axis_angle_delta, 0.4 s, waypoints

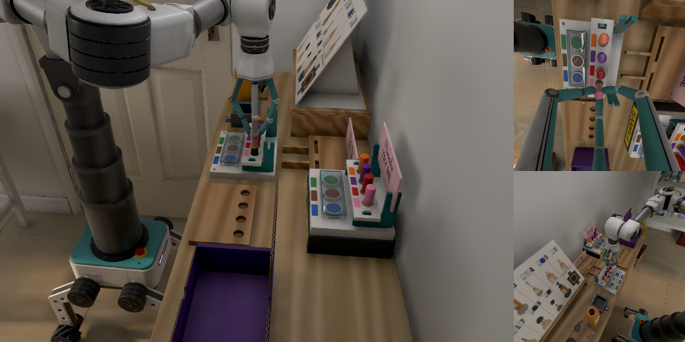R 486 -120 954, 1 -2 -100, 91 -41 2, 13, tips 0 -14 198, 11 6 199, -11 6 199. Base. Camera 572 -964 1486, -8 79 -61, 99 10 1

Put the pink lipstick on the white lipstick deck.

position: 0.1 0.0 -2.6; rotation: 0.51 -0.79 0.33 0.1; gripper: 0.0; thumb: 0.0 1.4 -0.5; index: -1.9 -1.1 -0.9; middle: 2.0 -1.2 -0.9
base: 0.0 0.0 0.0
